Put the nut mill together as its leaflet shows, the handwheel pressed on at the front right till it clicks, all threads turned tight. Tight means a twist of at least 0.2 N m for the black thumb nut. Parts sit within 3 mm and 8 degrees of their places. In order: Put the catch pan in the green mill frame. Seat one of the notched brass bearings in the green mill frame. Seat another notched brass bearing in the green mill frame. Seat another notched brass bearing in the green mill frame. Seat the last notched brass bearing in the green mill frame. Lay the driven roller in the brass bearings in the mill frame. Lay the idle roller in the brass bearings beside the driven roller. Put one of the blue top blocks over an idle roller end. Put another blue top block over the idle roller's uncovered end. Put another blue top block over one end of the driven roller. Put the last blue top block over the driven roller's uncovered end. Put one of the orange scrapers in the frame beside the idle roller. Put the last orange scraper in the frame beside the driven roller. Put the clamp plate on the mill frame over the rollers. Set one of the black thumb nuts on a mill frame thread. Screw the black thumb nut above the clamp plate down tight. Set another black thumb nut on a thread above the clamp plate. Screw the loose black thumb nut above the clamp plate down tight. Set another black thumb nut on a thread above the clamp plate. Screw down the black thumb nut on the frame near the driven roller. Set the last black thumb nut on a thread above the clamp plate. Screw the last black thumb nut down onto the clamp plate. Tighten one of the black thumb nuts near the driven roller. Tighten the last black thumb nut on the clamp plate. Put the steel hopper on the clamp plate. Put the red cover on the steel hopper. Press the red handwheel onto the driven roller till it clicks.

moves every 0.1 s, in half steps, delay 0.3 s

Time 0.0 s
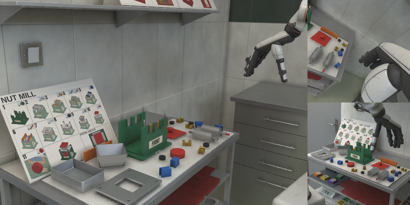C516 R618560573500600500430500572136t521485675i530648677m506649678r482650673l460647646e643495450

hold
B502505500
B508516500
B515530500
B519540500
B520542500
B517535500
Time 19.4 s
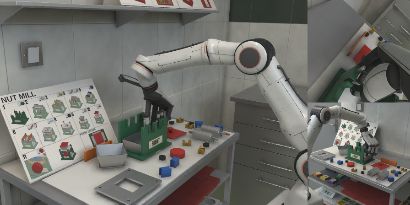C516 R500616559492598484552518584016t522548676i533584677m509585677r486557592l470554582e577528482

R503498499
hold
hold
hold
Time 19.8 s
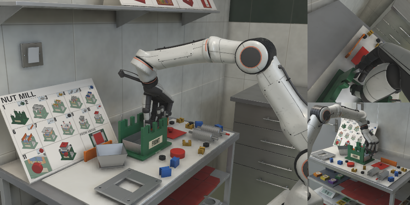C516 R500613560492598484552518584015t522548676i533584677m509585677r486557594l470555584e577528482

hold
R504498501
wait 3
R503476499501496498500t499493500i500507500m500506500
R503448499503494499500m500507500
R507418498503490499500t500494500
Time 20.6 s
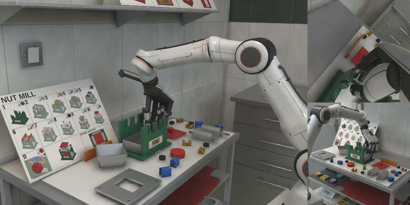C516 R500613560492598484552518584015t522548676i533584677m509585677r486557594l470555584e577528482

R517402495503486497500i500503501
R535394491505480493500
R554408486505476493500
R580438480506474494500
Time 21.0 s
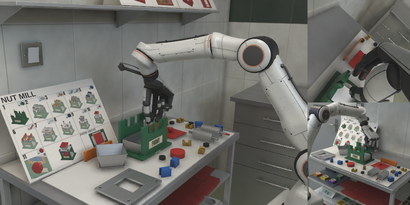C516 R501600560494599485547516587029t521541677i533591677m509592677r486557594l470555584e580525479

R600474477506474494500
R604514476506476494500
R599544479506476494500
R576574483506478494500
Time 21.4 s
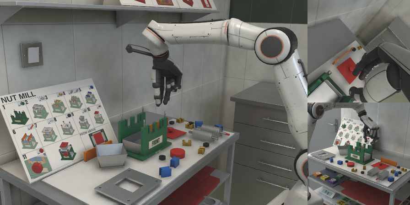C516 R514584557501599490531510595030t522541676i533593678m509592677r486557594l470555584e597515469

R556592486506480494500
R536602490506482496500
R522600493506484496500
R510582497505490498500
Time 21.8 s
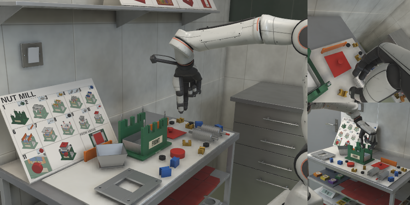C516 R533596553506600495514504599030t522541676i533592678m509592677r486557594l470555584e611511459

R503558499504494499500
R501528498
hold
R502498501500500500500
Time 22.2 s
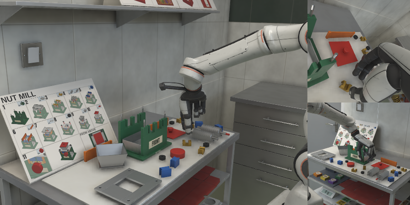C516 R538615552509600499503501600030t522541676i533592678m509592677r486557594l470555584e611511460

hold
hold
R501512498
R499528497
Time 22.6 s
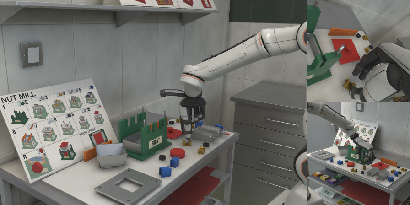C516 R538618552509600500502500600030t522541676i533592678m509592677r486557594l470555584e611511460

R499540497
R500538500
R502522501
R502506501502500501500
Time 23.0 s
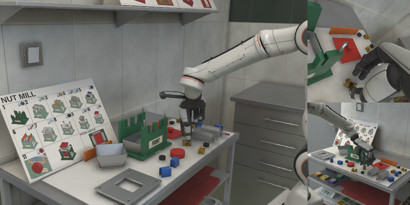C516 R537622551509600499502500600030t522541676i533592678m509592677r486557594l470555584e609512461

hold
hold
hold
Rt500503500i500496499m500498500
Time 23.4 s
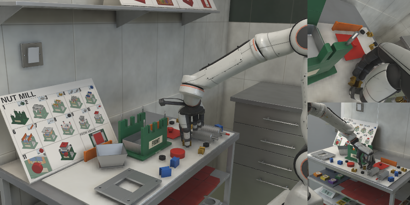C516 R537626552509600500502500600030t522541676i533592678m509592677r486557594l470555584e608512462

Rt500505500i500494499m500496500
Ri500494500
Rt500504500m500496500
Rt500504500i500496500m500496500
Ri500495500m500496500
Rt500499500i500499500m500496501
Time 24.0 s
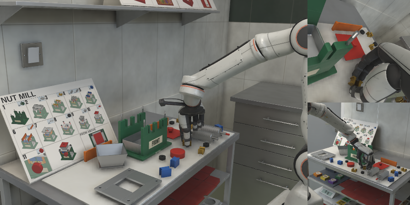C516 R537626551509600500502500600021t522546676i533587678m509588677r486557594l470555584e608512462

Rt500503499i500498499m500499500
Rt501511497i499495498m500497498r500500496l500501498
Rt502519494i499492497m499495496l501501496
R503494499t502519494i498491497m499493496r500500496
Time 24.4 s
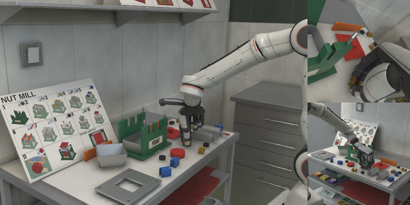C516 R537626552509600500502500600018t521546677i534585678m509585678r486557594l470555584e608512462

R503476499500498500500r500500496l501501496
R503452499500496500500i498490497r499500496l501501497
R502422501498488499500r499500496l501501497
R500400500496480499500t502515496i499491497m500494498r500501496l500501497
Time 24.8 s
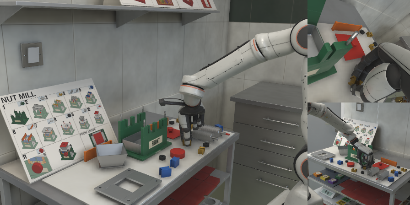C516 R537624551509600500502500600014t521549676i533585678m509585677r486557589l470556580e609512462

R494386500496476499500t502517495i499490497m500493498r500501496l500501497
R482384498496472499500r500501496l500501497
R460392494494466500500r500501496l500501497
R439408493494462498500m499492497
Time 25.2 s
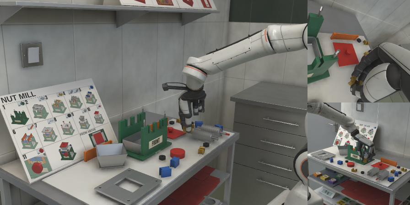C516 R537605551510600500489501599014t521549676i534584678m509585677r486558584l470558576e616510456

R414432492494460498500r499502498l500501498
R397458490492460497500
R385482488492460499500
R383498488494464500500r500502499
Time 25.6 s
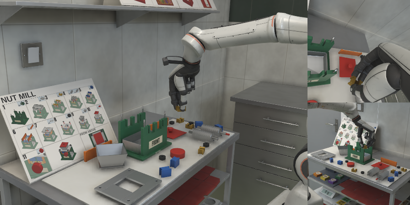C516 R524585550512599499463505593014t521549676i534584678m509584678r486559580l469559573e614511457

R383510488496464501500
R383514488496464501500
R390522488496466501500
R400528489496468501500
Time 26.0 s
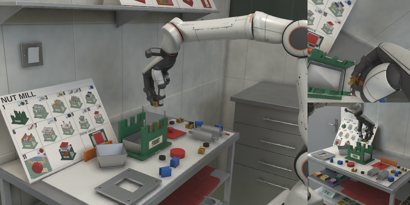C516 R499583548515599498438511578014t521549676i534584678m508584678r486561579l469560572e599514467

R426534492497472503500
R457536495497480503500
R484522498
hold
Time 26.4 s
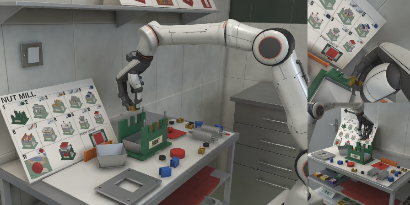C516 R478589545518598499422515561014t521549676i534584678m508584678r486561579l469560572e584522475

hold
hold
R503506503501500504500
R502512505500498506500
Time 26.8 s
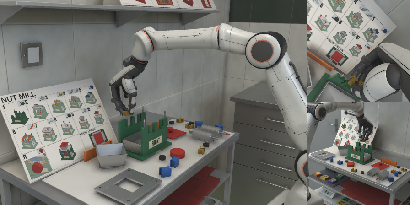C516 R476592545517599499419515557014t521549676i534584678m508584678r486561579l469560572e583522476

R503512503
R504506501
R504504499
hold
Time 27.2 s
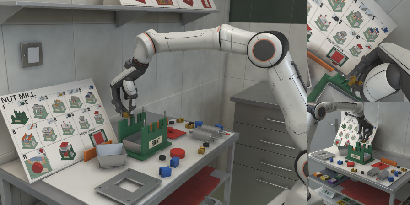C516 R476595546514599499419513557014t521549676i534584678m508584678r486561579l469560572e584522476

R505500498
R506500496
R508500496
R508502496502500501500
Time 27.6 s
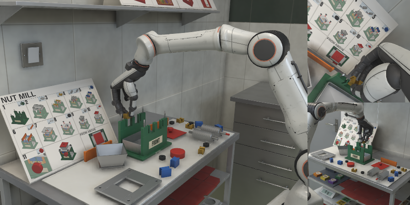C516 R476595546514599499419512557014t521549676i534584678m508584678r486561579l469560572e584522476

R508502496504500506500
R506504496507500509500
R507504498509500512500
R507508498510500514500
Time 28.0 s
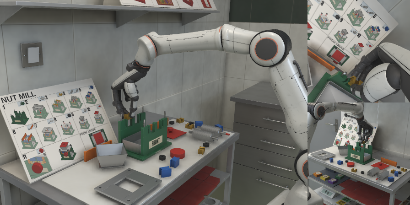C516 R477596545513599500418510557014t521549676i534584678m508584678r486561579l469560572e586520474

R505512498507500511500
R503520497504500508500
R503524499
R504522501i498489496
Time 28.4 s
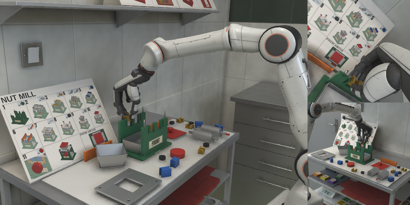C516 R477598545504600506418500557014t522549676i534584678m508584678r486561579l469560572e591518471

R502516501
R503510499
R503504499
hold
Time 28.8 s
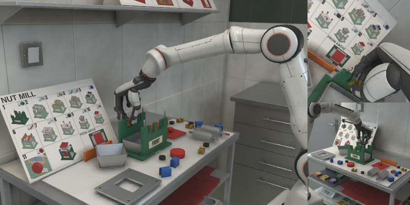C516 R477603545503600507418498557014t521549676i534584678m508584677r486561579l469560572e591518471

hold
Rt501509497i499495498m500496498
Rt500499500i500499500m500499500
Ri500501500m500501500
Rt500499500i500502500m500502500
Rt500499500i500502500m500503500
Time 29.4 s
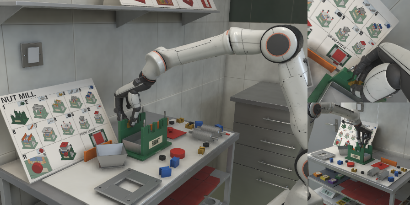C516 R477604545503600507418498557015t521548676i534584678m508584677r486561579l469560572e591518471

Rt500498500i500503500m500503500
Rt500494500i500506500m500506500r500498505l501498504
Rt500494500l500498504
Rt500496500r500497510l501497508
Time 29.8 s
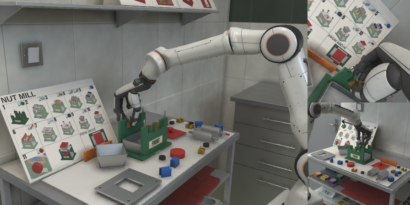C516 R477604545503600507418498557020t521546677i534587678m509587678r486561579l469560572e591518471

Rr500499506l500499505
R503488499r500500505l501500505
R503468499r500500503l500500502
R505442504r500500503l501500502
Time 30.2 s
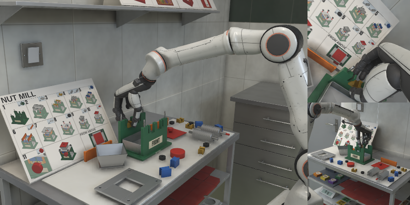C516 R477604545502600507418498557030t521541676i534592678m509592678r486558589l469556580e591518471

R511424510501502498500l500500502
R525422530501506498500r500499502
R545434557500506500500l500499502
R561462577498506499500r500499502l501499501
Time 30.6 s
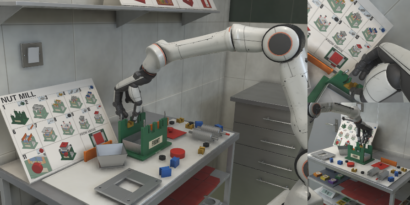C516 R478594546503600507418498558031t521540676i534592678m509592678r486558592l469557582e593517470

R568494588498506499500l501499501
R568518593501506498500
R569530591501506498500
R570534589501506498500
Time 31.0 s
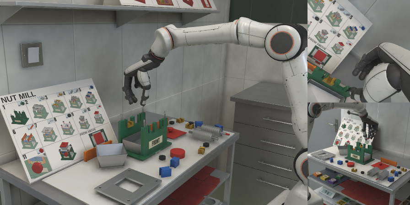C516 R489585561503600506421499561031t521540676i534592678m509592678r486557594l470556584e595517474

R570536589502506501500
R568536588502506501500
R568536588503506499500
R567536586
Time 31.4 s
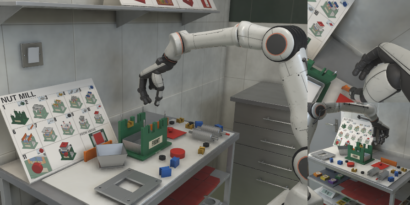C516 R503593581504600506424499565031t521540676i534592678m509592678r486557594l470555584e596519481

R570536589503506499500
R570538589
R566540588500506500500
R564544583500506500500
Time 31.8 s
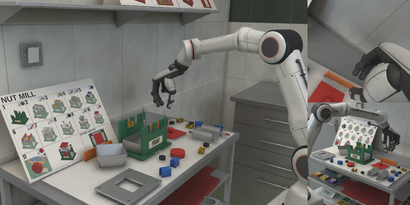C516 R518601600505600506426500567031t521540676i534592678m509592678r486557594l470555584e597523491

R561550579503506499500
R548550562
R531546539503504499500
R515532518
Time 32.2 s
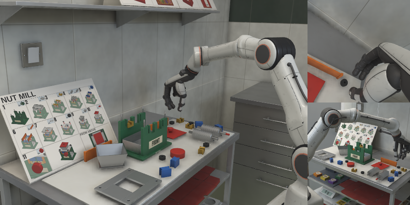C516 R532611619506600505429501570031t521540676i534592678m509592678r486557594l470555584e598530503

hold
R501498498
hold
hold
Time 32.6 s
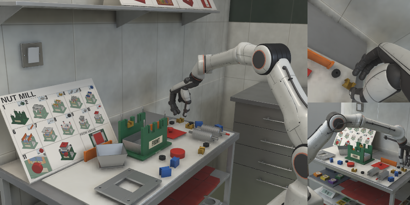C516 R536619625506600505430501571031t521540676i534592678m509592678r486557594l470555584e598533507

hold
R499498497
R497498497
hold
hold
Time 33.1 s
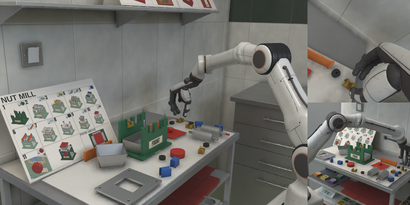C516 R536618625507600506430500571031t521540676i534592678m509592678r486557594l470555584e598533507

hold
R503512497501502503500
R504526495503502503500
R504534495
R501532496
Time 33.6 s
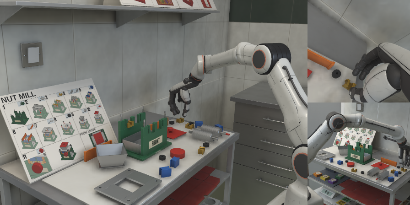C516 R536619625506600506430500571031t521540676i534592678m509592678r486557594l470555584e598533507

R501520498
hold
R501496498
hold
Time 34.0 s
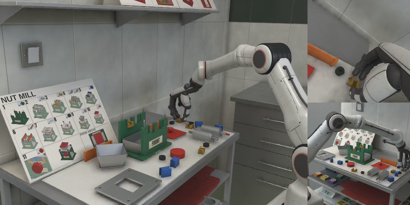C516 R536626624505600507431499572031t521540676i534592678m509592678r486557594l470555584e598533507

Rt500503500i500497500m500498500
Rt500505500i500495500m500496500
Rm500496500
Rt500504500i500495500m500496500
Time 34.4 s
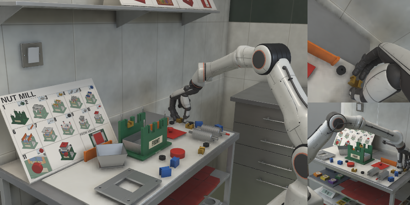C516 R536626624505600507431499572030t521541677i534592678m509592678r486557594l470555584e598533507

Rt500504500i500495500m500496500
Rt500504500i500495500m500496500
Rt500504500i499500500m500495500
Rt500503499i499498499m500499499r500500499
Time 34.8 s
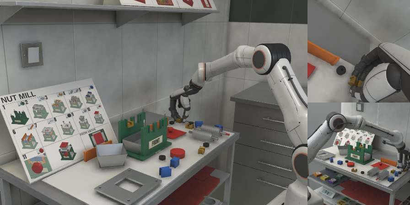C516 R536626624505600507431499572019t521546677i534586678m509587678r486557594l470555584e598533507

Rt501510497i498494498m500496498r500500496l500501497
Rt502517494i498490497m500494496l501500496
R501494498t502518494m500492497r500500496l501501496
R498474495i499490497r500500496l501501496
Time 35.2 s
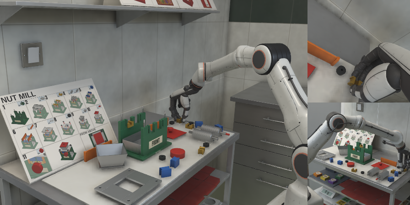C516 R536626624505600507431499572016t521548677i534585678m509585678r486557593l470556584e598533507

R490450486500498500500r500500496
R470430459499496497500m499492497r500500496l500501497
R450424433498496495500r500501496l500501497
R437428416496494494500
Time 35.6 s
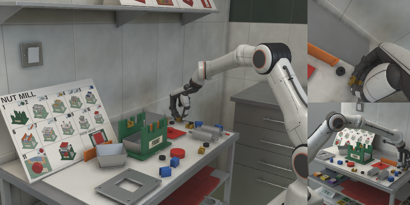C516 R535621623505600507430498572014t521549676i534584678m509585678r486557587l470557578e598532506

R433434410495494496500r499501496l500501497
R432438407495494496500
R428438404495494496500r499501497l500501497
R428438404495494496500
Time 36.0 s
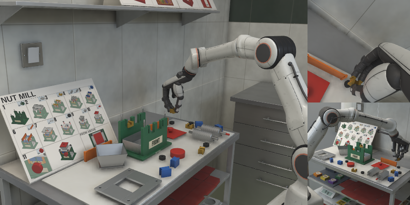C516 R523606607508600506428502569014t521549676i534584678m508585677r486558583l470558575e596525495

R430440406495494496500t501517495r500502498
R428440406495492496500
R428442404495492496500
R427446403493494495500r500502499
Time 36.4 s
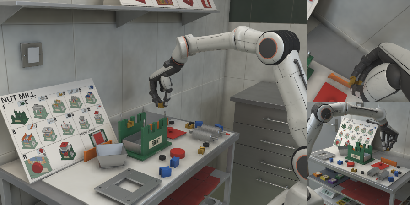C516 R508594587510599504425505566014t521549676i534584678m508585677r486559580l469559572e594521486

R428458404493494495500
R431492409495492496500
R437524416495490496500
R460548447495494496500
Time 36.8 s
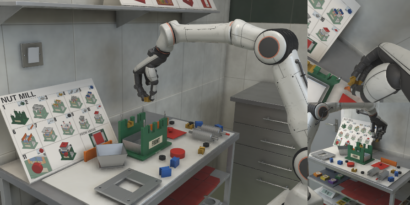C516 R492583567513599501422510562014t521549676i534583678m508585678r486561579l469559572e590521480

R485550477496496499500
R499532496
hold
hold
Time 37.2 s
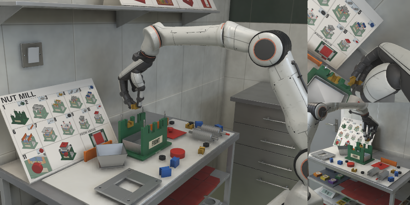C516 R483591554517599500419514558014t521549676i534583678m508585678r486561579l469559572e585522478

R503498499
hold
R502502501500502500500
R501506504502506501500
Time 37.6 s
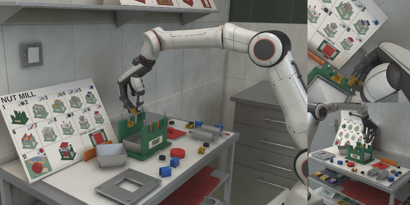C516 R483592554516599499419514557014t521549676i534583678m508585678r486561579l469559572e586522478

R501508504503506503500
R501508503
R504504501
R504504499
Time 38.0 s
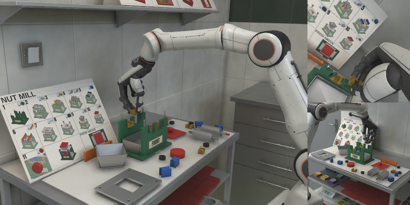C516 R482594555515599500421512560014t521549676i534583678m508585678r486561579l469559572e585522478

R505502498
R505498498
R506500496
R508500496
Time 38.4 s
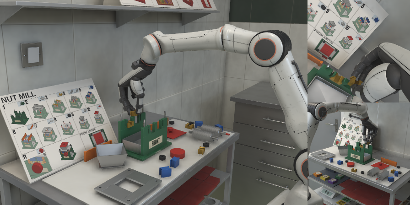C516 R482595555515599500421512560014t521549676i534583678m508585678r486561579l469559572e586522478

R508502496502500501500
R508502496504500506500
R506504496507500511500
R508506496510500514500
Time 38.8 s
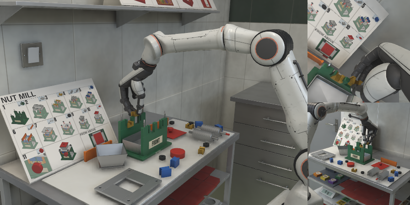C516 R483596554514599501421511560014t521549676i534584678m508585678r486561579l469559572e587521477

R505510498510500512500
R505516498505500508500
R503522499502500505500
R502524501
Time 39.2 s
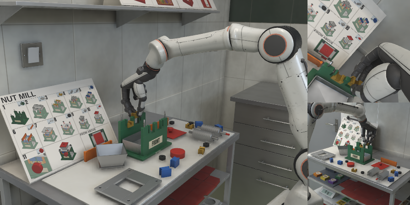C516 R484598554506600507420501560014t521549676i534583678m508585678r486561579l469559572e592518473

R503520499
R503514499
R503506499
R502502501
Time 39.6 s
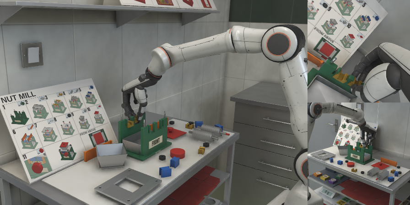C516 R483603554504600508420498560014t521549676i534583678m508584678r486561579l469559572e592518473

hold
hold
Rt502513496i499493498m500494497
Rt501504499i500498499m500498499
